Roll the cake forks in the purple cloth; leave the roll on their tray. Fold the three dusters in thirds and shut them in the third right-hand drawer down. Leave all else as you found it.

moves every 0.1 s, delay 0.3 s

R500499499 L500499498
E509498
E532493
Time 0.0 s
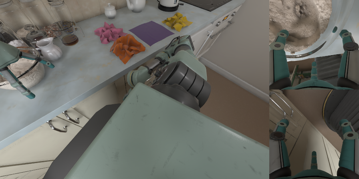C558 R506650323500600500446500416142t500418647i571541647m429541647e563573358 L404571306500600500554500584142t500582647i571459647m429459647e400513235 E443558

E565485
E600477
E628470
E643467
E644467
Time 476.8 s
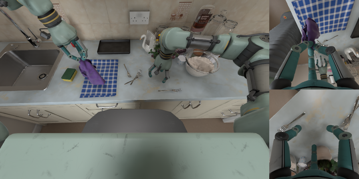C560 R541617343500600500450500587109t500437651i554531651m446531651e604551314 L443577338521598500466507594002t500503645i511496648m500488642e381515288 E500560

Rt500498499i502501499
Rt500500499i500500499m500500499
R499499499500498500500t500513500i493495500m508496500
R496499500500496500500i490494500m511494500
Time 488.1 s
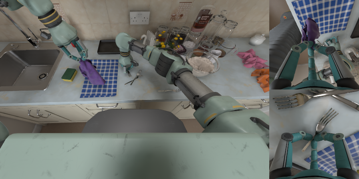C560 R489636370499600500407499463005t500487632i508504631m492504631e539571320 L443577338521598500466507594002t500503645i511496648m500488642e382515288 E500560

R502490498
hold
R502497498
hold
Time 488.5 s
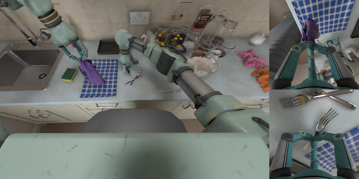C560 R488633370499600500407499463005t500487632i508504631m492504631e540569321 L443577338521598500466507594002t500503645i511496648m500488642e382515288 E500560

Rt500505498i500497499m500497499
hold
R504498496500499500500
R509497493500496500500
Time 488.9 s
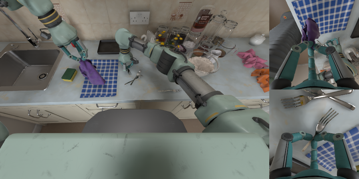C560 R489632370499600500407499463005t500487632i508504631m492504631e540569321 L443577338521598500466507594002t500503645i511496648m500488642e382515288 E500560

R517495488500493500500
R525493484500489500500i495499498m504498498
R531492480500487500500
R533492479500485500500
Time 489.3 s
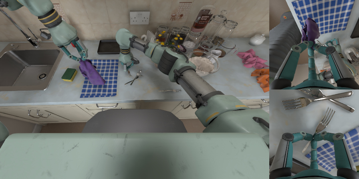C560 R491632369500600500409499460004t500488632i508503631m492504631e544569322 L443577338521598500466507594002t500503645i511496648m500488642e382515288 E500560

R533492478500485500500
R532492479500485499500
R532493479500485499500
R533496480500484499500
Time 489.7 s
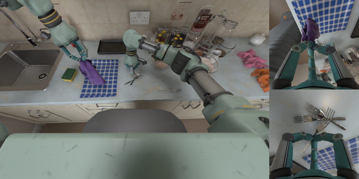C560 R501630363500600500416500445002t500488632i507504631m493504631e560571322 L443577338521598500466507594002t500503645i511496648m500488642e381515288 E500560

R534498480499483500500
R534499480499483500500
R534499480499483500500
R533500479500482500500
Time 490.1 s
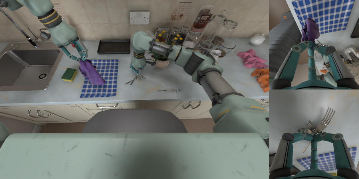C560 R512628356500600501428501430002t500488632i506504631m493504631e574572321 L443577338521598500466507594002t500503645i511496648m500488642e381515288 E500560

R533500479500482500500
R533500480500482500500
R533499480500483500500
R534499480500483500500
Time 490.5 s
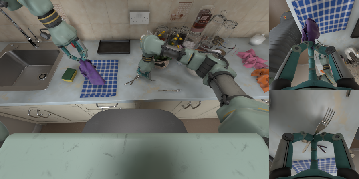C560 R525629348500600501447500415002t500488632i506504631m493504631e586573317 L443577338521598500466507594002t500503645i511496648m500488642e381515288 E500560

R534499480500483500500
R534500480499482500500
R533500480499482500500
R533500480500482500500
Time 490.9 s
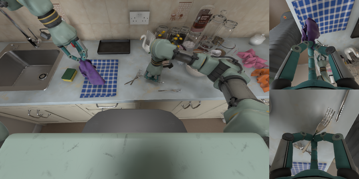C560 R535629343500600501463501407002t500488632i506504631m493504631e598574311 L443577338521598500466507594002t500503645i511496648m500488642e381515288 E500560

R533499480500483500500e527506478
R533500480500483500500
R532501480499484500500
R530505479500485499500
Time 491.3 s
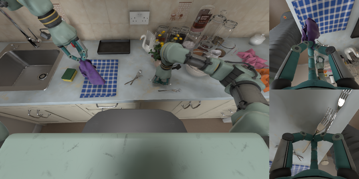C560 R546629336500600500484500401002t500488632i506504631m493504631e609576304 L443577338521598500466507594002t500503645i511496648m500488642e381515288 E500560

R525508479500488499500
R519509482500491500500
R512507488500495500500
hold
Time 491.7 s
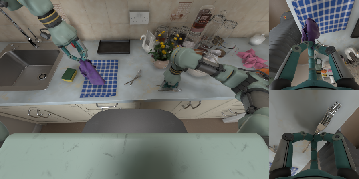C560 R557631329500600500503500400002t500488632i506504631m493504631e618577296 L443577338521598500466507594002t500503645i511496648m500488642e381515288 E500560

R502501497
hold
hold
hold
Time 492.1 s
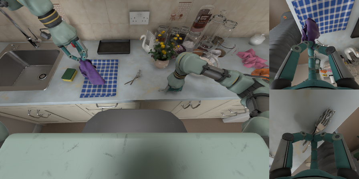C560 R560633327500600500507500400002t500488632i506504631m493504631e621578292 L443577338521598500466507594002t500503645i511496648m500488642e381515288 E500560

hold
hold
R498499500
hold
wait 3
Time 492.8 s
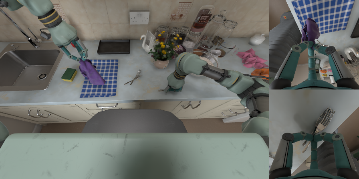C560 R559633327500600500507500400002t500488632i506504631m493504631e620579292 L443577338521598500466507594002t500503645i511496648m500488642e381515288 E500560

R501501499500501500500
R501503498500502500500
R501504498500503500500
R501504498500503500500
R501504499500503500500
R501505499500503500500
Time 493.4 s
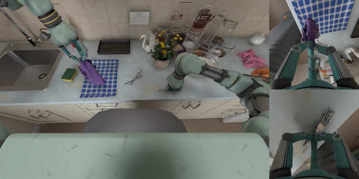C560 R559634327500600500506500400002t500488632i506504631m493504631e620579292 L443577338521598500466507594002t500503645i511496648m500488642e381515288 E500560

R501505499500503500500
R501504498500503500500
R501503498t500504498m504497498
hold
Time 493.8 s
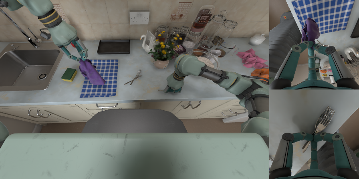C560 R560636327500600500502500400002t500488632i506504631m493504631e620580291 L443577338521598500466507594002t500503645i511496648m500488642e381515288 E500560

hold
R500499499i496498497
hold
Ri497498497
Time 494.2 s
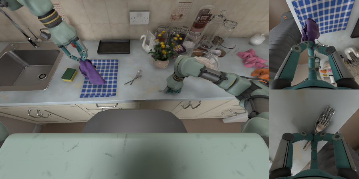C560 R560637326500600500500500400002t500488632i507504632m494505631e620581291 L443577338521598500466507594002t500503645i511496648m500488642e381515288 E500560

Rt500500499i501500499m499499499
Rt500494500i508504500m492504500
Rt500489500i512507501m487507501
Ri511507502
hold
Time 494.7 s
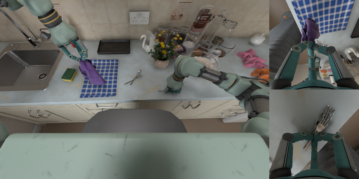C560 R560637326500600500500500400005t500487632i508505631m492505631e620581291 L443577338521598500466507594002t500503645i511496648m500488642e381515288 E500560

hold
hold
Ri501500500
hold
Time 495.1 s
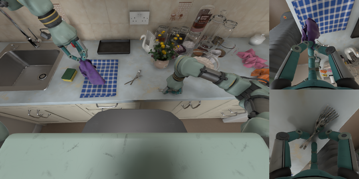C560 R560637326500600500500500400029t500477632i520511633m481511632e620581291 L443577338521598500466507594002t500503645i511496648m500488642e381515288 E500560

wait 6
R500490499t500496500i503502499m496502500
R499482499501501500500
R496476502501505500500i503502500
R491478506500511500500
R485484510500516500500
R481491512500520500500
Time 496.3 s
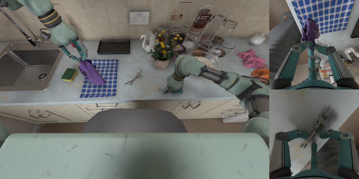C560 R560634326500600500499500400035t500474632i522513632m478513632e621578292 L443577338521598500466507594002t500503645i511496648m500488642e381515288 E500560

R480495513500522500500
R479496513500523500500
R479496514500523500500
R479496513500523500500
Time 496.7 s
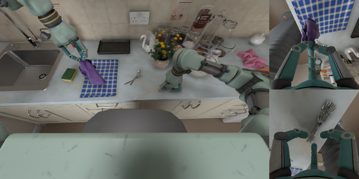C560 R555629330500600500480500402037t500473632i523513633m477513632e616574299 L443577338521598500466507594002t500503645i511496648m500488642e381515288 E500560

R480496514500523500500e479498517
R480496513501523500500e479498516
R479496513501523500500e479499515
R479496513501523500500
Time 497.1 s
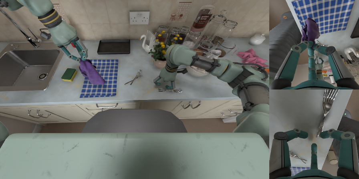C560 R546628336501600500451500413037t500473632i523513633m477513632e609572305 L443577338521598500466507594002t500503645i511496648m500488642e381515288 E500560

R479496514500523501500
R480496514500523501500
R480496513500523500500
R480496513501523500500
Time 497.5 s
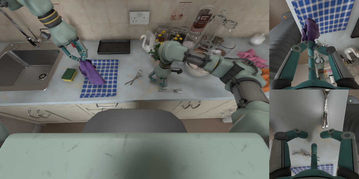C560 R539627341501600500429501430037t500473632i523513633m477513632e602571310 L443577338521598500466507594002t500503645i511496648m500488642e381515288 E500560

R479496513501523500500
R480497514501523500500
R481497514500523500500
R481499514500523500500
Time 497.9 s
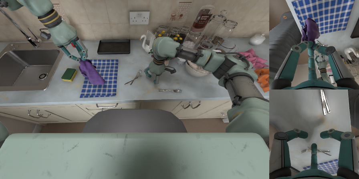C560 R532626346501600500412501453037t500473632i523513633m477513632e595569315 L443577338521598500466507594002t500503645i511496648m500488642e381515288 E500560

R481500514500523501500
R481501514501523500500
R482501514501523500500
R482501514501523500500
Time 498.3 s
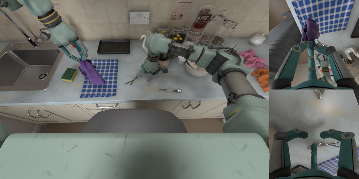C560 R525626351501600500402501479037t500473632i523513633m477513632e587567319 L443577338521598500466507594002t500503645i511496648m500488642e381515288 E500560

R482501514500523501500e475502506
R482501514500523501500
R481501514500523500500
R481501514501523500500
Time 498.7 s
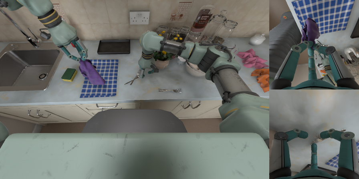C560 R519627356501600500400501503037t500473632i523513633m477513632e579565321 L443577338521598500466507594002t500503645i511496648m500488642e381515288 E500560

R482501514501522500500
R484503512501521500500
R489510508500514500500
R495515503500507500500
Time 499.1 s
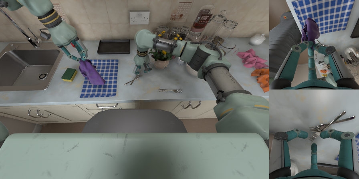C560 R511628362501600500406501534037t500473632i523513633m477513632e570565323 L443577338521598500466507594002t500503645i511496648m500488642e381515288 E500560

R500514500
hold
hold
hold
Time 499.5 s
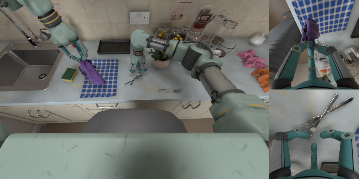C560 R508632364501600499411501545037t500473632i523513633m477513632e566567323 L443577338521598500466507594002t500503645i511496648m500488642e382515288 E500560

hold
hold
hold
hold
hold
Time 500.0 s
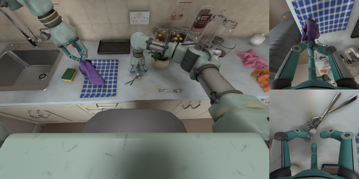C560 R508633364501600500411501545037t500473632i523513633m477513632e565567323 L443577338521598500466507594002t500503645i511496648m500488642e381515288 E500560

R502498499
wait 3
R503501500
R504503502
R506504504
R506504505
R505504504
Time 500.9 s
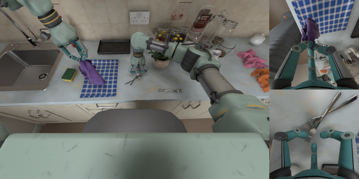C560 R509633364501600500411501545037t500473632i523513633m477513632e566568323 L443577338521598500466507594002t500503645i511496648m500488642e381515288 E500560

R504505503
R503506502
R502507500
R501505499
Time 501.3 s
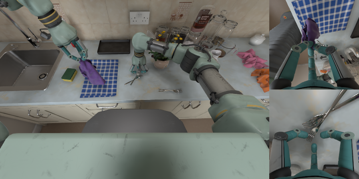C560 R510635367501600500411501545037t500473632i523513633m477513632e565569323 L443577338521598500466507594002t500503645i511496648m500488642e381515288 E500560

hold
hold
hold
hold
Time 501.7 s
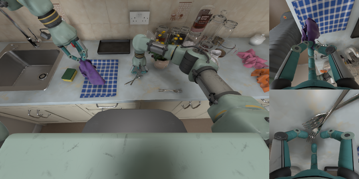C560 R511638367501600500411501545037t500473632i523513633m477513632e565570322 L443577338521598500466507594002t500503645i511496648m500488642e381515288 E500560

R501500499
R501503499
R501505499
R501505498
R501505498
R501504498
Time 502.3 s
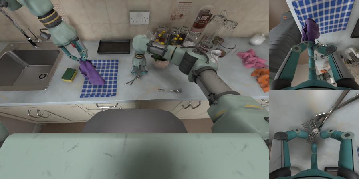C560 R511639367501600500411501545037t500473632i523513633m477513632e564571322 L443577338521598500466507594002t500503645i511496648m500488642e381515288 E500560

R501498498
Rm500500501
hold
hold
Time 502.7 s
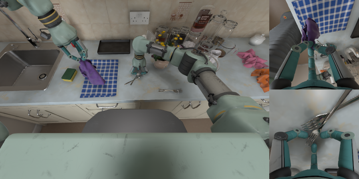C560 R511640367501600500411501545037t500473632i523513632m477513632e564572322 L443577338521598500466507594002t500503645i511496648m500488642e381515288 E500560

hold
hold
Rt500502500i499499500m501499500
Rt500505500i496498500m504498500
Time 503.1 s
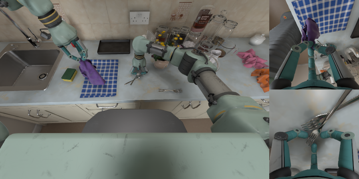C560 R511640367501600500411501545037t500473632i523513632m477513632e564571322 L443577338521598500466507594002t500503645i511496648m500488642e381515288 E500560

hold
Rt500504500i496498500m504498500
Rt500503500i496498500m504498500
Ri496497500m504498500
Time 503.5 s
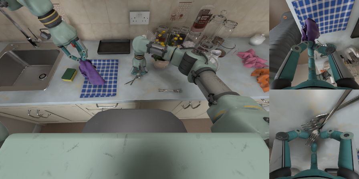C560 R511640367501600500411501545031t500477632i520512632m480512633e564571322 L443577338521598500466507594002t500503645i511496648m500488642e381515288 E500560

Rt500498500i496497500m504497500
R501499499i496497500m500499500
R501500499i496497500m499500500
Ri496497500
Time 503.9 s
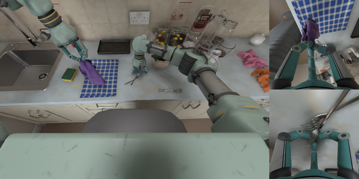C560 R511640367501600500411501545024t500479633i516510633m484510633e564571322 L443577338521598500466507594002t500503645i511496648m500488642e381515288 E500560

R501501498i496497500
Ri496497500
Ri495497500
R502500499
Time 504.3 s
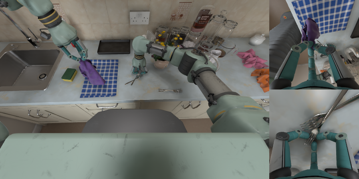C560 R510640367501600500411501545022t500476632i511507633m483509633e564571322 L443577338521598500466507594002t500503645i511496648m500488642e381515288 E500560

Ri495497500
Ri495496500
Ri495496499
Rt500503499i499498498m502499499
Rt500506498i496497496m505498497
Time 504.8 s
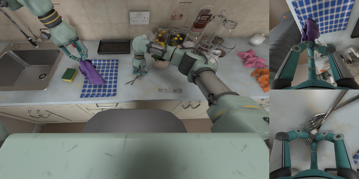C560 R510639367501600500411501545019t500476633i507506634m483510633e564571322 L443577338521598500466507594002t500503645i511496648m500488642e382515288 E500560

R502500499i496496495m505497497
hold
Ri496495496
hold
hold
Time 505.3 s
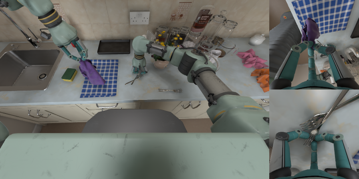C560 R511640367501600500411501545016t500477632i507507633m487508630e564571322 L443577338521598500466507594002t500503645i511496648m500488642e381515288 E500560

R502500498
hold
hold
hold
hold
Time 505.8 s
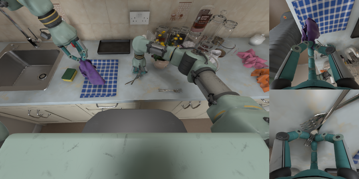C560 R511640367501600500411501545016t500477632i507507633m487507630e564571322 L443577338521598500466507594002t500503645i511496648m500488642e381515288 E500560

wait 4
R501501499
hold
R501500499
hold
hold
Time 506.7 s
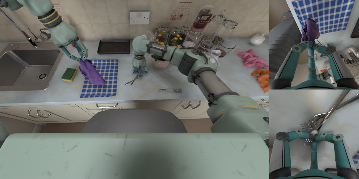C560 R511640367501600500411501545015t500477632i507507633m487508630e564571322 L443577338521598500466507594002t500503645i511496648m500488642e381515288 E500560

R501496499t500505498i495493495m501499499
R501492498
R501489498
R502487498t500506497i496494496m502498499
R502487499
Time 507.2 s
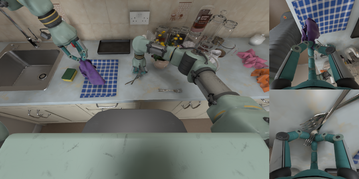C560 R511639367501600500411501545015t500477632i506507632m487508630e564571322 L443577338521598500466507594002t500503645i511496648m500488642e381515288 E500560

R501487499
R501490499
hold
hold
